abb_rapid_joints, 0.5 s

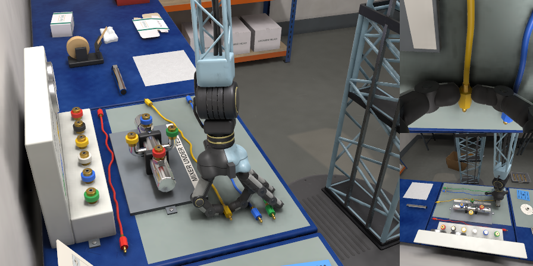R joints -5 81 14 97 -49 2 -118, 611 229 783, 0 21 -98, -99 11 2, 11, tips 0 -19 156, 30 125 156, 0 15 159, -30 119 162. Torso joints 818. Base. Camera 998 957 1574, -33 -75 -57, -91 40 0
MoveAbsJ [-4.8,80.6,14.0,96.6,-49.0,2.0,-117.8], vmax, fine, tool0;
g_MoveTo 10.8;
Set_thumb [0.0,-19.0,155.9];
Set_index [30.3,125.3,156.4];
Set_middle [0.0,15.2,158.5];
Set_ring [-30.3,118.9,162.0];
Set_torso [817.7];
Set_base [0.0,0.0,0.0];

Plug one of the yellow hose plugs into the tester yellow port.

MoveAbsJ [-7.1,75.6,12.4,100.5,-48.5,4.0,-116.2], vmax, fine, tool0;
g_MoveTo 0.0;
Set_thumb [0.0,2.6,144.4];
Set_index [30.3,113.3,165.9];
Set_middle [0.0,-16.8,136.1];
Set_ring [-30.3,109.7,169.2];
Set_base [-0.1,0.0,0.0];
